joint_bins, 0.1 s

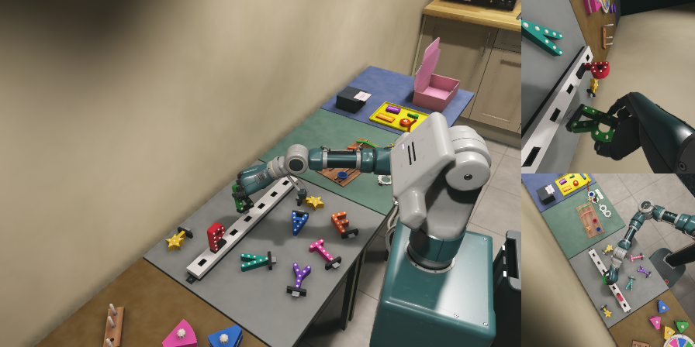R joints 10 70 -16 100 79 -29 -67, 582 -381 146, 65 -29 -70, 47 88 8, 33, tips 16 12 124, 15 77 126, 6 45 63, -10 43 56, -22 41 51. Torso joints 681. Base. Camera 125 501 1045, 31 -70 -64, -93 -38 -4

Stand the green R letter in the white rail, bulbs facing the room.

117 131 131 131 137 141 108 49 128 128 128 128 128 128 128 128 128 128 128 128 128 128 128 128 128 128 128
